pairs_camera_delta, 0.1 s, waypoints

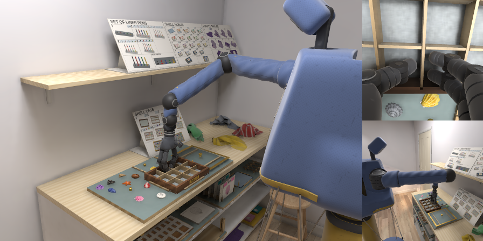R -68 251 1579, -4 97 23, -62 16 -77, 17, tips 0 -20 177, 15 19 178, -15 19 178. Base. Camera 772, 3 -95 -30

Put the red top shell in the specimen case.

position x=+1 y=-23 z=-8 rotation rx=-0.6 ry=+0.3 rz=-0.3 grip=+9 thumb thumb_x=+0 thumb_y=-5 thumb_z=+0 index index_x=+0 index_y=+4 index_z=+0 middle middle_x=+0 middle_y=+4 middle_z=+0 | base forward=+0 left=+0 turn_left=+0.0
